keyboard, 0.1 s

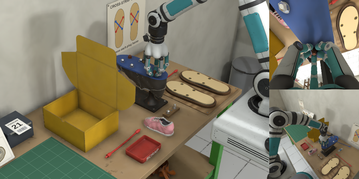R 116 897 1519, 0 100 0, 88 0 -48, 21, tips 0 -19 146, 18 -6 146, 11 15 147, -11 15 146, -18 -6 146. Base. Camera 1906, 2 55 84, 100 -3 0

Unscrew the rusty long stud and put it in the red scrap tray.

> x1
